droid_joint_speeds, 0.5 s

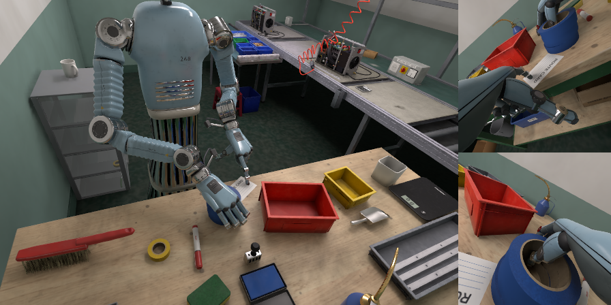R joints 35 19 -47 85 14 -43 44, 561 81 929, 0 23 -97, 92 38 9, 11, tips 16 76 126, 25 104 127, 6 103 127, -11 98 122, -27 102 106. L joints -22 24 -21 134 -11 -67 42, 329 187 905, -7 -8 -99, -98 -21 8, 84, tips 68 -22 116, 26 -182 112, 6 -63 69, -9 -58 64, -21 -58 56. Torso joints 535. Camera 1002 -168 1596, -70 33 -63, 36 93 8

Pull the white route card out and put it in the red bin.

[-0.05, -0.01, 0.01, 0.00, -0.09, 0.08, 0.02, 1.00, 0.000, 0.000, 0.000, 0.000, 0.000, 0.000, 0.000, 0.000, 0.000, 0.000, 0.000, 0.000, 0.000, 0.000, 0.000, -0.07, -0.02, 0.00, 0.03, -0.07, 0.03, 0.04, 0.25, 0.000, 0.000, 0.000, 0.014, -0.006, -0.005, 0.000, 0.000, 0.000, 0.000, 0.000, 0.000, 0.000, 0.000, 0.000, 0.000]
